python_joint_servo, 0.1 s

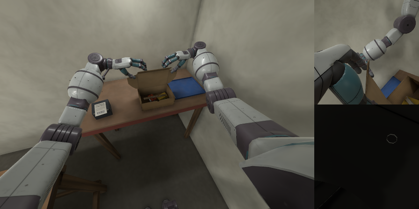R joints 69 27 -7 47 105 -111 -94, 792 -304 267, 9 69 -72, -27 71 65, 86, tips 24 5 154, 29 113 154, 6 112 154. L joints 67 12 -31 65 108 -77 -83, 795 -86 269, 9 -69 -71, 28 70 -65, 91, tips 23 -2 153, 29 -113 155, 6 -113 154. Torso joints 539. Base. Camera 142 -22 665, 64 -19 -75, -28 -96 0
right.servo_j([1.202, 0.464, -0.119, 0.827, 1.828, -1.931, -1.642])
right.gripper.move(0.086)
right.move_thumb(0.024, 0.005, 0.154)
right.move_index(0.029, 0.113, 0.154)
right.move_middle(0.006, 0.112, 0.154)
left.servo_j([1.170, 0.216, -0.546, 1.137, 1.887, -1.348, -1.456])
left.gripper.move(0.091)
left.move_thumb(0.023, -0.002, 0.153)
left.move_index(0.029, -0.113, 0.155)
left.move_middle(0.006, -0.113, 0.154)
torso.move(0.539)
base.move(0.000, 0.000, 0.000)

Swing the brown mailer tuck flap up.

right.servo_j([1.190, 0.540, -0.283, 0.961, 1.854, -1.861, -1.732])
right.gripper.move(0.087)
right.move_thumb(0.021, 0.005, 0.154)
right.move_index(0.030, 0.112, 0.154)
left.servo_j([1.200, 0.227, -0.600, 1.197, 1.762, -1.370, -1.473])
left.gripper.move(0.090)
left.move_thumb(0.019, -0.003, 0.153)
left.move_index(0.030, -0.113, 0.155)
torso.move(0.538)
